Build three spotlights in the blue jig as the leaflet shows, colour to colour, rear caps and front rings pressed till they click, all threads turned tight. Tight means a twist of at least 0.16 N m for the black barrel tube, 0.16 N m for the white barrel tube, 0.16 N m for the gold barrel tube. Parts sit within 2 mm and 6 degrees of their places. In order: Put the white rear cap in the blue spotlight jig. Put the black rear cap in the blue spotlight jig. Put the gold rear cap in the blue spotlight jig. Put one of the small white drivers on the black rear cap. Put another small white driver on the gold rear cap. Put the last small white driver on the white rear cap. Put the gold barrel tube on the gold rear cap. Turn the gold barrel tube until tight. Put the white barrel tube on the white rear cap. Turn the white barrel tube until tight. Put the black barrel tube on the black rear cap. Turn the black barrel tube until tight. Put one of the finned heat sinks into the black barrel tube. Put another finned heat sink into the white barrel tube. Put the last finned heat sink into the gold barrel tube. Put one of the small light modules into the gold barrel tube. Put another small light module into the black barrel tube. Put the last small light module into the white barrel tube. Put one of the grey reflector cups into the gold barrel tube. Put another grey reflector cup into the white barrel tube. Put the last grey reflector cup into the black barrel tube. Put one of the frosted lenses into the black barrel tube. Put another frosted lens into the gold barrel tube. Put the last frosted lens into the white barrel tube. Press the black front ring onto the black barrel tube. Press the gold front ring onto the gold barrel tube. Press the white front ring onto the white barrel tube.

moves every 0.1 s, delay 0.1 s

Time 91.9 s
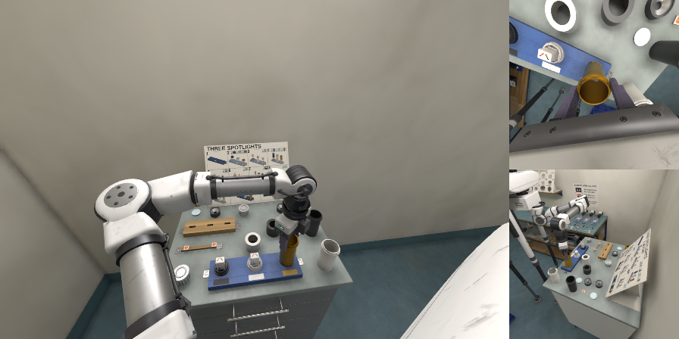C531 R531621338500600500571500570055e443561316

R500502500500513500500e501502501
R500502500500524500500
R500502500500535500500
R500502500500544500500e500513504
R500502500500550500500
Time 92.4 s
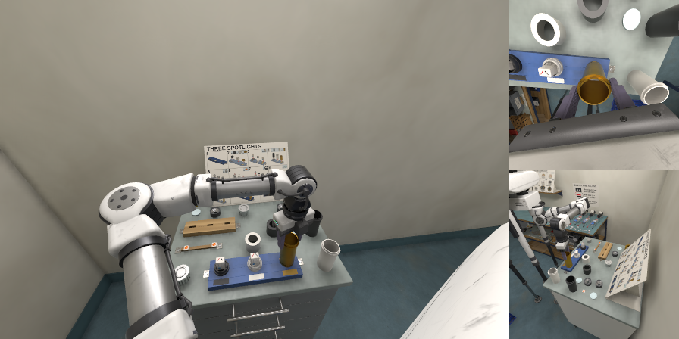C531 R531621338500600500594500535055e443564317

R500502500500552501500
R499502500500553501500e500513503
R499502500500553501500
R499502500500553501500
R499502500500553501500e502511503
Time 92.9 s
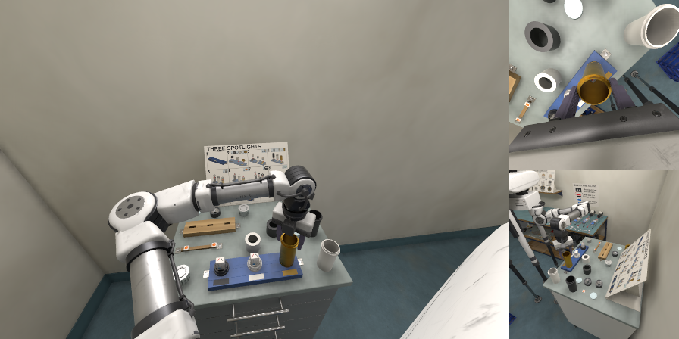C531 R531621338501600500575500434055e443573319

R499502500500553501500
R499502500500553501500
R500502500500553501500e502510503
R500502500500553500500e500494499
R500502500500553500500e499491498
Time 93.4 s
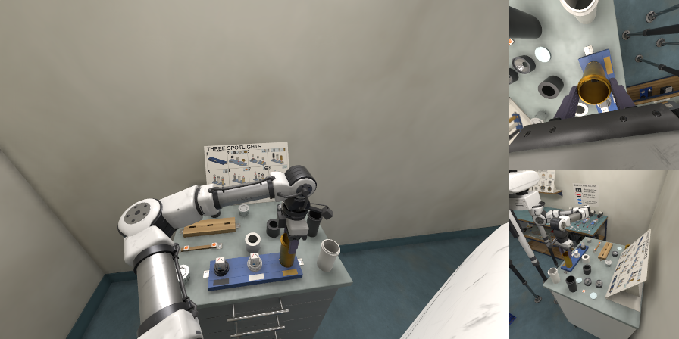C531 R532621338500600500496500400055e444577321

R499502500501553500500
R499502500500553500500e499510501
R500502500500553500500e498498499
R500502500500553500500e498492498
R500502500500553500500
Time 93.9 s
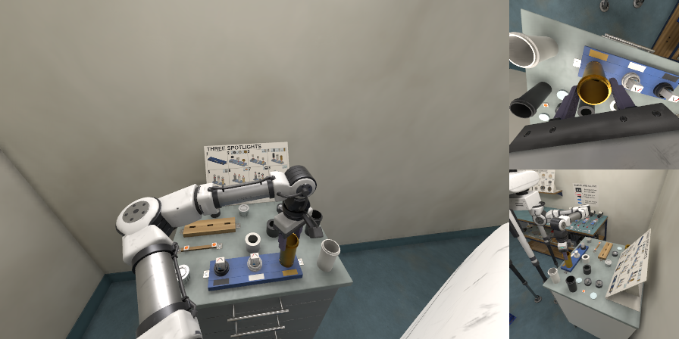C530 R532621338500600500414500448055e444576320

R500502500500553500500e499509501
R499502500500553500500e499505500
R500502500500553500500e498493498
R500502500500553500500e500495499
R499502500500552500500
